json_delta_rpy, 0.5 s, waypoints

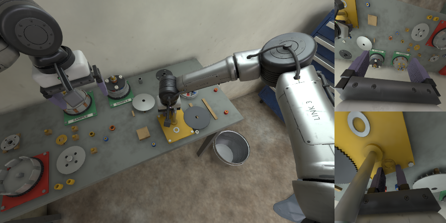R 536 -173 21, 6 -2 -100, 28 96 0, 27. L 522 78 295, 0 0 -100, 0 100 0, 94. Base. Head -24 59. Camera 223 -28 587, 48 -21 -85, -41 -91 0

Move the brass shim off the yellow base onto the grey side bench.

{"right": {"position": {"x": -0.9, "y": 4.3, "z": 35.9}, "rotation": {"roll": -0.1, "pitch": -0.2, "yaw": -0.5}, "grip": 0.25}, "left": {"position": {"x": -0.6, "y": 0.1, "z": 0.0}}}
